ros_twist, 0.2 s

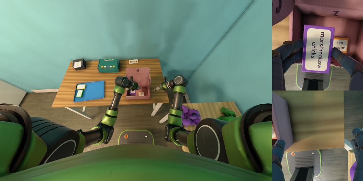R 507 -233 120, 24 1 -97, 3 -100 0, 126, tips 0 -75 145, 12 74 147, -12 74 146. L 516 27 121, 28 1 -96, 3 -100 0, 50, tips 0 34 145, 12 -34 147, -12 -34 146. Base. Head 0 61. Camera 98 -1 848, 49 0 -87, 0 -100 0

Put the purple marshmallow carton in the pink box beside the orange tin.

right_twist: {linear: {x: 0.002, y: -0.001, z: -0.001}, angular: {x: 0.00, y: 0.00, z: 0.00}}
right_gripper: {position: 0.126}
right_thumb: {thumb_x: 0.000, thumb_y: 0.000, thumb_z: 0.000}
right_index: {index_x: 0.000, index_y: 0.000, index_z: 0.000}
right_middle: {middle_x: 0.000, middle_y: 0.000, middle_z: 0.000}
left_twist: {linear: {x: 0.082, y: 0.000, z: -0.131}, angular: {x: 0.00, y: 0.00, z: 0.00}}
left_gripper: {position: 0.036}
left_thumb: {thumb_x: 0.000, thumb_y: 0.000, thumb_z: 0.000}
left_index: {index_x: 0.000, index_y: 0.000, index_z: 0.000}
left_middle: {middle_x: 0.000, middle_y: 0.000, middle_z: 0.000}
cmd_vel: {linear: {x: 0.000, y: 0.000}, angular: {z: 0.00}}
head: {pan: 0.00, tilt: 0.00}
